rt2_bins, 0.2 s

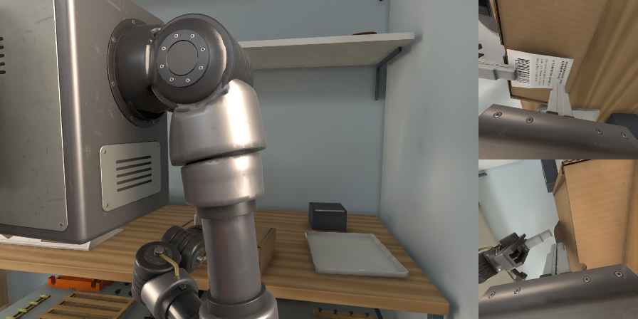R 450 -145 103, 99 -4 -12, -12 1 -99, 0. L 542 -155 123, -1 -21 -98, 100 -5 0, 0. Base. Camera -276 -411 365, 95 29 -10, 29 -96 0

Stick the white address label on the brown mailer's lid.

0 128 128 124 128 128 128 255 128 128 113 128 128 128 255 128 128 128
